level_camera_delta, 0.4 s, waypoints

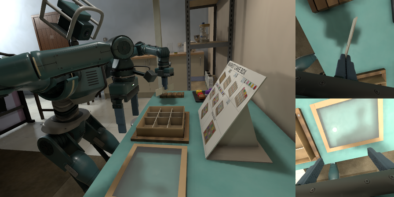R -74 210 488, 0 100 0, -23 0 -97, 110. L 84 261 1057, 0 100 0, 74 0 -67, 1. Base. Camera 373, -3 29 96, 100 9 0

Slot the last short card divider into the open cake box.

R500500500 L477501352499550500499 B500500500
